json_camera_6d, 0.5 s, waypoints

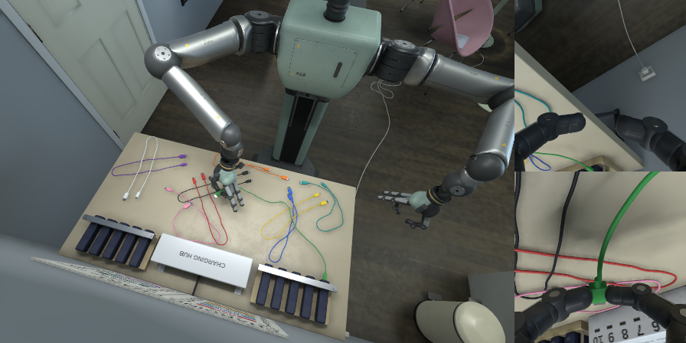R -152 88 955, -28 73 63, 75 57 -33, 10, tips 0 -16 129, 23 99 132, 0 12 131, -23 103 128. L 535 171 873, -24 58 78, 58 73 -36, 25, tips 0 23 129, 23 -103 129, 0 -20 131, -23 -103 129. Base. Camera 966, 5 -46 -89
{"right": {"position": [-0.152, 0.088, 0.955], "rotation": [0.595, -0.380, 0.708, 0.754, 0.569, -0.328], "gripper": 0.010, "thumb": [0.000, -0.016, 0.129], "index": [0.023, 0.099, 0.132], "middle": [0.000, 0.012, 0.131], "ring": [-0.023, 0.103, 0.128]}, "left": {"position": [0.535, 0.171, 0.873], "rotation": [0.776, -0.366, 0.514, 0.582, 0.730, -0.359], "gripper": 0.025, "thumb": [0.000, 0.023, 0.129], "index": [0.023, -0.103, 0.129], "middle": [0.000, -0.020, 0.131], "ring": [-0.023, -0.103, 0.129]}, "base": [0.000, 0.000, 0.000]}

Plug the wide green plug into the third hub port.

{"right": {"position": [-0.090, 0.236, 0.905], "rotation": [0.242, -0.581, 0.777, 0.963, 0.240, -0.120], "gripper": 0.000, "thumb": [0.000, 0.002, 0.117], "index": [0.023, 0.099, 0.132], "middle": [0.000, -0.015, 0.111], "ring": [-0.023, 0.103, 0.128]}, "left": {"position": [0.536, 0.172, 0.873], "rotation": [0.776, -0.366, 0.514, 0.581, 0.731, -0.357], "gripper": 0.025, "thumb": [0.000, 0.022, 0.129], "index": [0.023, -0.103, 0.129], "middle": [0.000, -0.020, 0.131], "ring": [-0.023, -0.103, 0.128]}, "base": [0.000, 0.000, 0.000]}
